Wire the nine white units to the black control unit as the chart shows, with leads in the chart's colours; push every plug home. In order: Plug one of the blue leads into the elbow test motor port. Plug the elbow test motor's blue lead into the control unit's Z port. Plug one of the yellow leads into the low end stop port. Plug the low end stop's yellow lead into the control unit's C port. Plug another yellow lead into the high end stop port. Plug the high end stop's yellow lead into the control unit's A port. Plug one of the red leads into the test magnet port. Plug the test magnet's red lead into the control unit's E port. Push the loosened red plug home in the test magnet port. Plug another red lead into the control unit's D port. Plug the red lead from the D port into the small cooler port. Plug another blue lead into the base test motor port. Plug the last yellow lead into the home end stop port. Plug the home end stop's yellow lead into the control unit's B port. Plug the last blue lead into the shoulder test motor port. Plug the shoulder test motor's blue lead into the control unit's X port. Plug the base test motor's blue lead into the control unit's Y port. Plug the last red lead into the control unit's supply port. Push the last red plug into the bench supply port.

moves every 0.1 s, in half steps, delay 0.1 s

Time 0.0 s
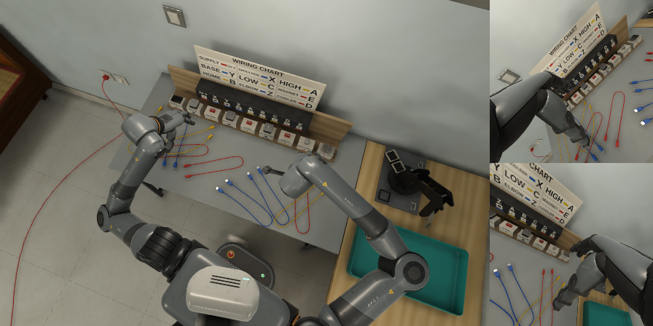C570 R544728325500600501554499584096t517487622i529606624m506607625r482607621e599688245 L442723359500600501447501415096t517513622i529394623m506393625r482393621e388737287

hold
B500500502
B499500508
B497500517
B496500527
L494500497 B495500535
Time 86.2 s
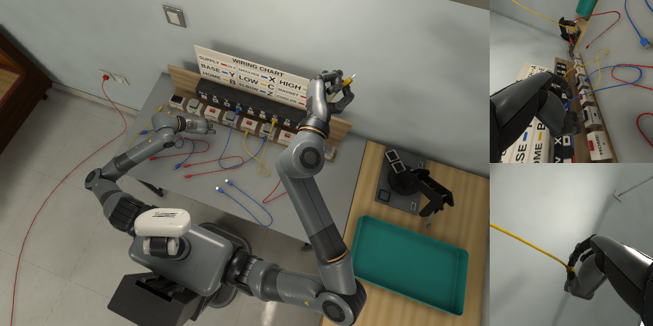C570 R557633346586503550451477584001t517532608i525554609m506545563r486543556e555680229 L456775391522584550403515519015t518476608i526432609m506457574r487460566e354767327

hold
hold
hold
hold
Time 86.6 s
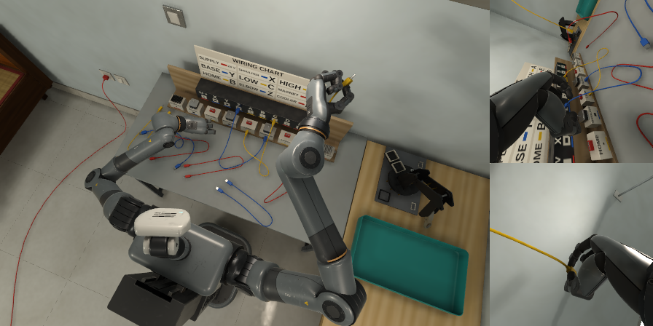C570 R557633346586503550451477584001t517532608i525554609m506545563r486543556e555680229 L456775392522584550403515519015t518476608i526432609m506457574r487460566e354767327

hold
hold
hold
hold
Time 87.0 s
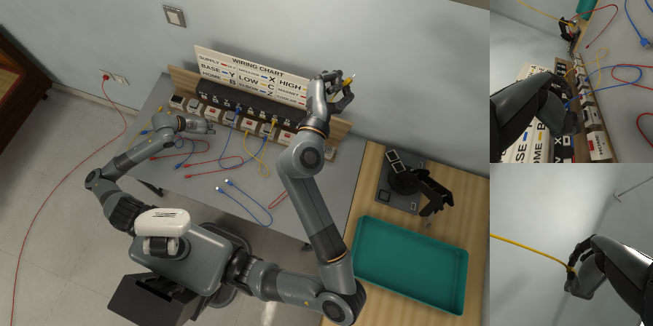C570 R557633346586503550451477584001t517532608i525554609m506545563r486543556e555680229 L456775392522584550403515519015t518476608i526432609m506457574r487460566e354767327

hold
hold
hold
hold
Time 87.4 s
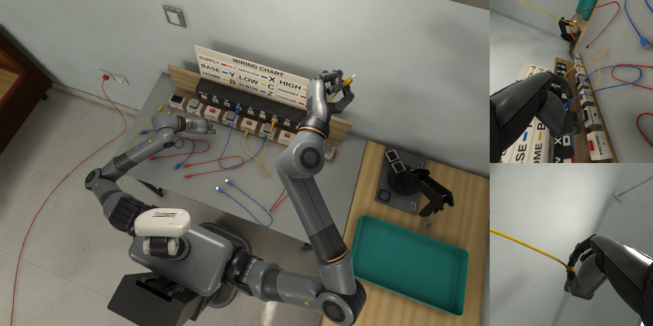C570 R557633346586503550451477584001t517532608i525554609m506545563r486543556e555680229 L456775392522584550403515519015t518476608i526432609m506457574r487460566e354767327

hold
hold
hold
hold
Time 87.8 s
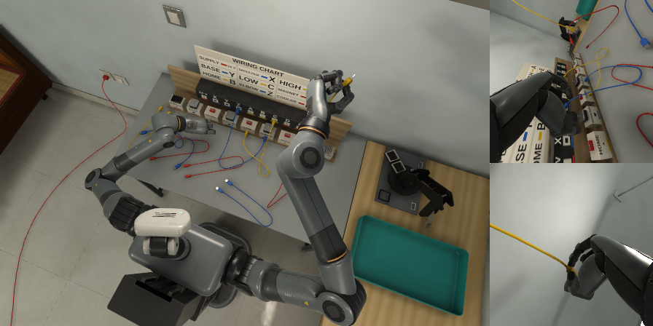C570 R557633346586503550451477584001t517532608i525554609m506545563r486543556e555680229 L456775392522584550403515519015t518476608i526432609m506457574r487460566e354767327

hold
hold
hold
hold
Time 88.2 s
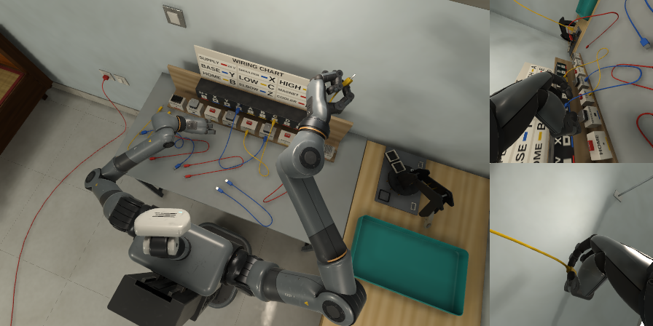C570 R557633346586503550451477584001t517532608i525554609m506545563r486543556e555680229 L456775392522584550403515519015t518476608i526432609m506457574r487460566e354767327

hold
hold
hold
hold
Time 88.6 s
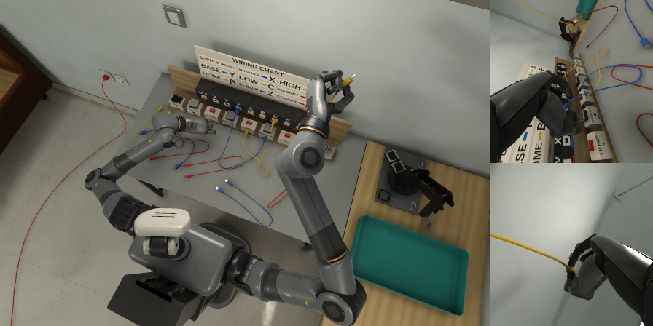C570 R557633346586503550451477584001t517532608i525554609m506545563r486543556e555680229 L456775392522584550403515519015t518476608i526432609m506457574r487460566e354767327

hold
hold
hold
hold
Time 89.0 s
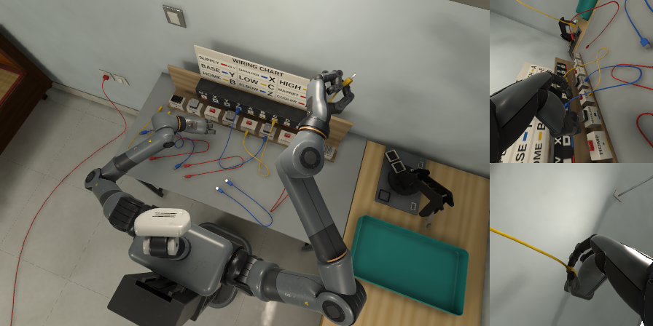C570 R557633346586503550451477584001t517532608i525554609m506545563r486543556e555680229 L456775392522584550403515519015t518476608i526432609m506457574r487460566e354767327

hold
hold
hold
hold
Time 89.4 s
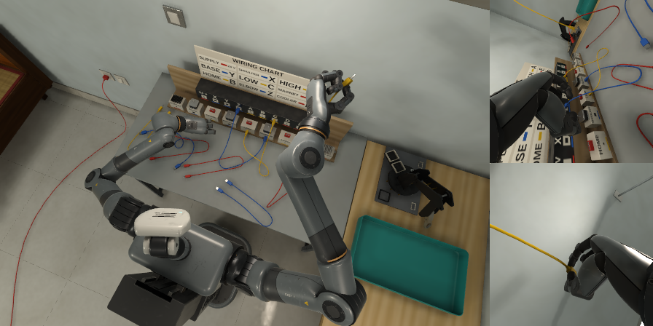C570 R557633346586503550451477584001t517532608i525554609m506545563r486543556e555680229 L456775392522584550403515519015t518476608i526432609m506457574r487460566e354767327

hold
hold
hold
R502492500
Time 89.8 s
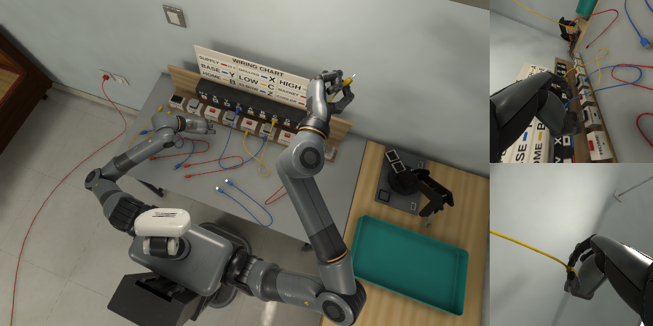C570 R557633346586503550451477584001t517532608i525554609m506545563r486543556e555680229 L456775392522584550403515519015t518476608i526432609m506457574r487460566e354767327

R504482499
R508464499
R510450500
R512442500
